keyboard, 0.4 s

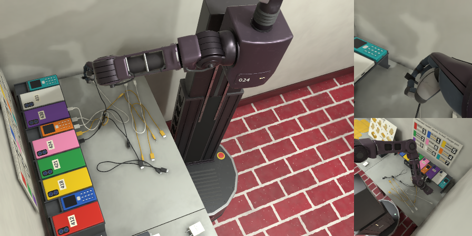R -216 1323 987, -38 91 -17, -39 0 92, 2, tips 16 28 90, 15 48 92, 5 38 53, -8 36 47, -18 35 42. Base. Camera 1450, 11 84 53, 99 -12 0

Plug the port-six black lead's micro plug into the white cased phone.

> f29 x2
